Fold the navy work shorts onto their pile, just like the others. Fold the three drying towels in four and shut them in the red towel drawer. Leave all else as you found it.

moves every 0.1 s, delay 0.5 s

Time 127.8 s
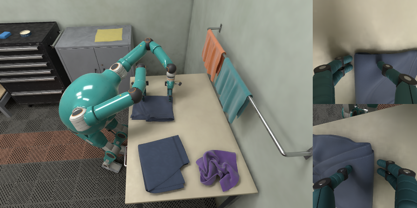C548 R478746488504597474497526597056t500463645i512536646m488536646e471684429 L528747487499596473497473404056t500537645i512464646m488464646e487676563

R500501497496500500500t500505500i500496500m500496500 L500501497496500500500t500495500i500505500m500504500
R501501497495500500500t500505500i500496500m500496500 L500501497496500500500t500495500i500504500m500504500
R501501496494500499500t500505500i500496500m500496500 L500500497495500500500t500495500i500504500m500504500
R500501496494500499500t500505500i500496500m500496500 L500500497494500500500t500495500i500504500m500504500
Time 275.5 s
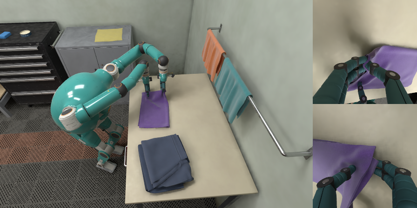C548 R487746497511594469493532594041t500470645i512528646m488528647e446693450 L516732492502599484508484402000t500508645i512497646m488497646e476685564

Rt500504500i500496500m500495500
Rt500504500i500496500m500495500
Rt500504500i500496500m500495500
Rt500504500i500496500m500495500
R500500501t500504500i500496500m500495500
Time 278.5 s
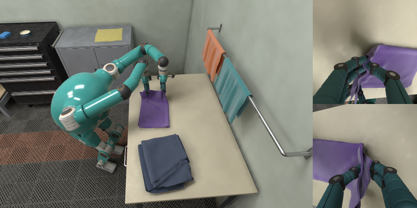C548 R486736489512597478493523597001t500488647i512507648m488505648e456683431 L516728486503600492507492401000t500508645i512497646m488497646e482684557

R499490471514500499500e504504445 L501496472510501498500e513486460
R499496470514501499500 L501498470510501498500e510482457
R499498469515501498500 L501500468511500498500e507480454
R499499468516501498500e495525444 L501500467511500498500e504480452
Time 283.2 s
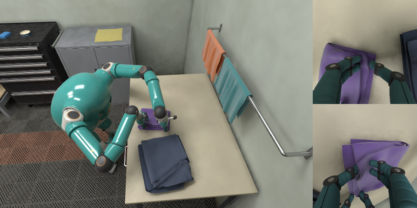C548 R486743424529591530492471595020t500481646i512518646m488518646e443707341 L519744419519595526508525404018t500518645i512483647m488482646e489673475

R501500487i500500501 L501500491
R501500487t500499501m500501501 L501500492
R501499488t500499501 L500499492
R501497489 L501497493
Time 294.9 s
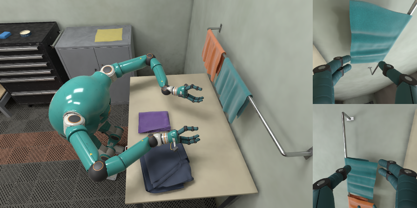C548 R557697373597477507524597495064t500459645i512539647m488540647e446700322 L572697445589476461476403505063t500541645i512460647m488460647e488693534

B512469539
L500500501 B511472535
B509477530
B508482524
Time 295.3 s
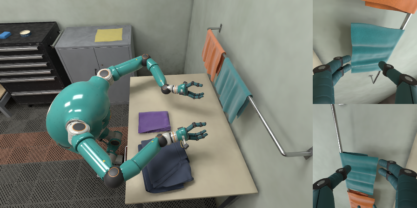C548 R570697382595476521524597499064t500459645i512539647m488540647e465700315 L574696456594476474476403502063t500541645i512460647m488460647e479693531

B505487517
B503492509
hold
hold
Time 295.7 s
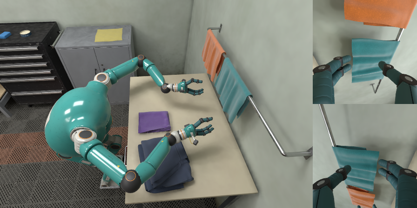C548 R579697390592477531524597501064t500459645i512539647m488540647e481700313 L575697464596476484476403499063t500541645i512460647m488460647e472693529

hold
hold
hold
hold
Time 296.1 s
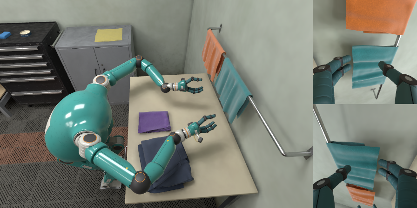C548 R582697393591477534524597502064t500459645i512539647m488540647e487700312 L575697466596476487476403498063t500541645i512460647m488460647e470693528

hold
R505501501500500499500 L505501500500500499500
R510503502500500498500 L510502499500500498500
R515505503500500496500 L516504498500500497500
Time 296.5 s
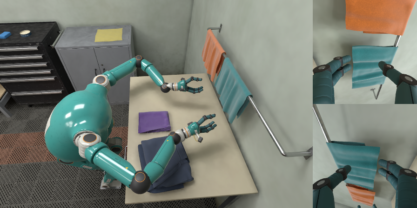C548 R581697393591477534524597502064t500459645i512539647m488540647e486700312 L575697466596476487476403498063t500541645i512460647m488460647e470693528

R518506504501500495500 L520503498501500495500
R520506504501500495500 L522503498501500495500
R520505504501500495500 L521504499500500495500
R518506503500500496500 L519504499500500495500
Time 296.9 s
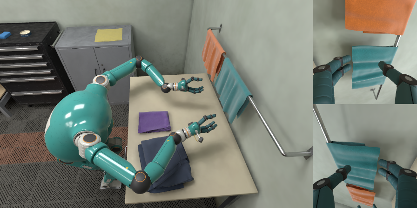C548 R584697393591475534526596502064t500459645i512539647m488540647e487701313 L578697466596474487474403498063t500541645i512460647m488460647e471694526

R516506503500501496500 L517503499501500496500
R513504502500501497500 L514502499500500497500
R509503502500500498500 L510501499500500498500
L505501499
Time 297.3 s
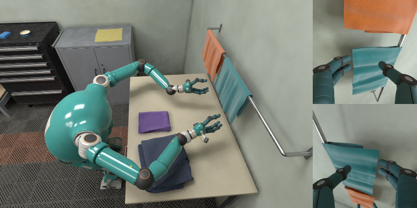C548 R593700395588468534533594503064t500459645i512539647m488540647e491707320 L587698465594467487467406497063t500541645i512460647m488460647e476699521

hold
hold
hold
R509501501 L507500501
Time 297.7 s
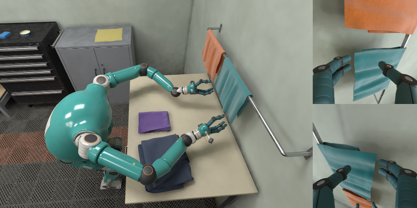C548 R597701396587464533537593503064t500459645i512539647m488540647e493711325 L592699465592464486463407497063t500541645i512460647m488460647e479703516

R516501502 L514500501
R519502503 L518501501e509502485
R518501501 L517501501e508500485
R515501501 L514501501
R511500501 L510501501
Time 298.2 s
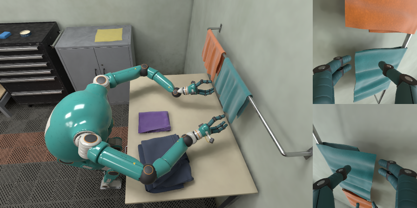C548 R598701396587464533537593503064t500459645i512539647m488540647e494711326 L593699465592464487463407497063t500541645i512460647m488460647e480703515

R506500501
hold
L500500500
hold
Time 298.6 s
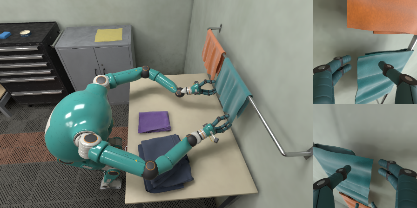C548 R606702396587464533537593503064t500459645i512539647m488540647e496712333 L600699465592463486463407497063t500541645i512460647m488460647e483704509

hold
hold
hold
R500499500t500503500i500497500m500497500 L500499500t500497500i500503500m500503500
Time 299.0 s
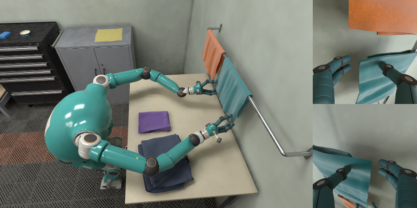C548 R608702397587464533537593503064t500459645i512539647m488540647e496713335 L602700465592463486463407497063t500541645i512460647m488460647e483704508

R500498500t500505500i500495500m500495500 L500498500t500495500i500505500m500505500
R500497500t500505500i500495500m500495500 L500497500t500495500i500505500m500505500
R500497500t500505500i500495500m500495500 L500497500t500495500i500505500m500505500
R500497500t500505500i500495500m500495500 L500497500t500495500i500505500m500505500
R500498500t500505500i500495500m500495500 L500497500t500495500i500505500m500505500
R500499500t500505500i500495500m500495500 Lt500495500i500505500m500505500
Rt500505500i500495500m500495500 Lt500495500i500506500m500505500
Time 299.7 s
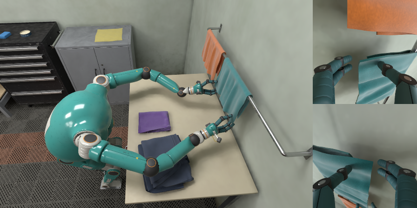C548 R608701397587464533537593503056t500463645i512536647m488536647e496712334 L602699465592464486463407497055t500537645i512464647m488464647e484704508

R499500500t500505500i500495500m500495500 L499500500t500495500i500506500m500505500
Rt500505500i500495500m500495500 Lt500495500i500506500m500506500
R498500500t500505500i500495500m500495500 L499500500t500495500i500506500m500506500
Rt500505500i500495500m500495500 L498500500t500495500i500506500m500506500
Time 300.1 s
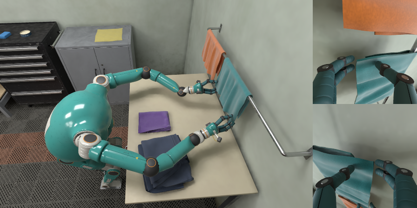C548 R608700397587464533537593503044t500469646i512530647m488530647e496712334 L602698465592464486463407497043t500530645i512470647m488470647e483703508

R498500500t500505500i500495500m500495500 L498500500t500495500i500506500m500506500
Rt500505500i500495500m500495500 L498500500t500495500i500506500m500506500
R499500499t500505500i500495500m500495500 Lt500495500i500506500m500506500
R498500500t500505500i500495500m500495500 L499500500t500495500i500506500m500506500
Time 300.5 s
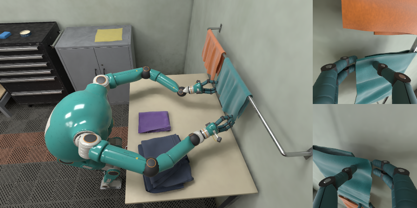C548 R607700397587464533537593503033t500475645i512524647m488525647e496712334 L601698465592464486463407497031t500525645i512476647m488476647e483703508

R498500500t500505500i500495500m500495500 L498500500t500495500i500506500m500506500
R498500500t500505500i500495500m500495500 L498500500t500495500i500506500m500506500
Rt500505500i500495500m500495500e500496499 L498500500t500495500i500506500m500506500
R499500499t500505500i500495500m500495500 Lt500495500i500506500m500506500
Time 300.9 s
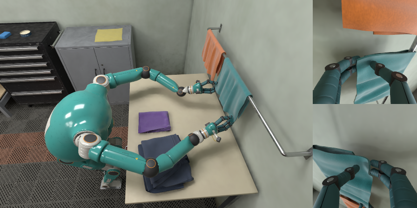C548 R607700397587464533537593503021t500481645i512519647m488519647e496712333 L601698465592464487463407497018t500519645i512483647m488483647e483703509

R498499499t500505500i500495500m500495500 L499500500t500495500i500506499m500506499
Rt500505500i500495500m500495500 L498501500t500495500i500506499m500506499
Rt500505500i500495500m500494500 Lt500495500i500506500m500506500
Rt500505500i500494500m500494500 L500500500t500494500m500506500
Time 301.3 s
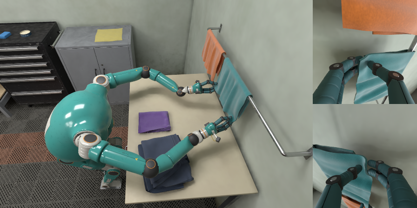C548 R606700397587464533537593503008t500488645i512512647m488513647e496711333 L600698465592464487463407497004t500512645i512491647m488490647e483703509

Rt500506499i500493499m500493499 Lt500493498i500506498m500505498
Rt500502499i500492499m500492499 Lt500483492i500514494m500513494
Rt500512495i500490496m500490496 Lt500475486i500521489m500520490
Rt500521489i500484492m500484492 Lt500473484i500522488m500521489
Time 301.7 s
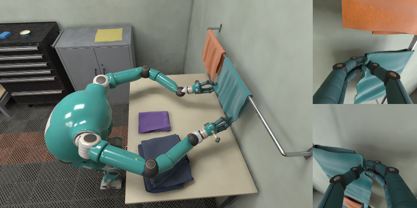C548 R605700396587464533537593503000t500491646i512508648m488508648e496711332 L599698465592464487463407497000t500510647i512494648m488494648e482703510

Rt500529483i500479488m500479488
Rt500527484m500480489
hold
hold
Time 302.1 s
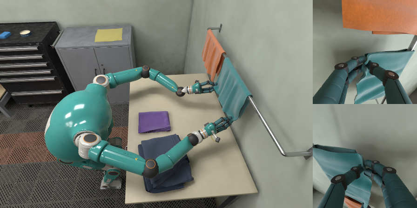C548 R605700396587464533537593503000t500490647i512506648m488505648e496711332 L599698465592464487463407497000t500508647i512496648m488496647e482703510

hold
hold
hold
hold
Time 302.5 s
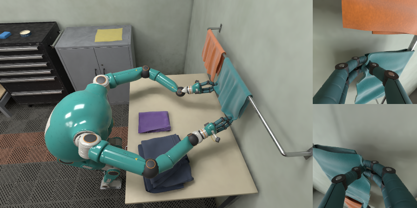C548 R605700397587464533537593503000t500494646i512504647m488504647e496711332 L599698465592464486463407497000t500508646i512497648m488497647e482703510

R492496500500500501500 L492496499500500501500
R483490499500500503500 L483491499500500503500
R475483497500500504500 L475484499499500504500
R470480496500500505500 L470480498499500505500
R468479496499500506500 L468479497500500506500
R468478496499500506500 L468478497500500506500e484473520
R469476497499500506500e493485487 L470478498500500506500e483472516
R471475497499500507500e487470482 L471477498500500506500
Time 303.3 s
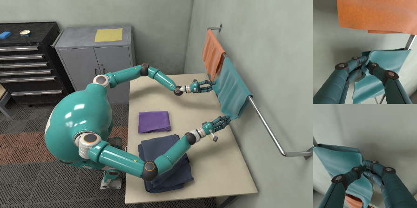C548 R597695396589468533533594503000t500494646i512504647m488504647e494707326 L591694465594468487467406498000t500508646i512497648m488497647e479699516

R472475497499499507500e485462484 L471476498499500507500e490487507
R471471496500500507500e484465486 L471474498499501507500e481476512
R472474498500500508500e484472488 L472474499500501507500e480469509
R473472497499500507500 L472471498500500507500
